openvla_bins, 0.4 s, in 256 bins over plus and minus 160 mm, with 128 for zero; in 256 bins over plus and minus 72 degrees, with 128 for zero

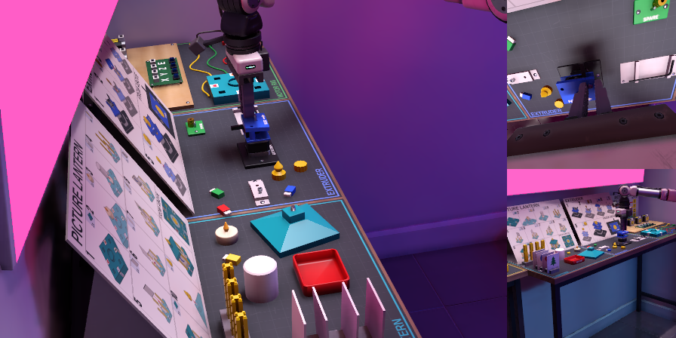R -12 -115 1611, 6 88 48, -23 -45 86, 13. Camera 763, -7 -87 -48

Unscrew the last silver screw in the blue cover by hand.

127 128 128 134 206 171 29
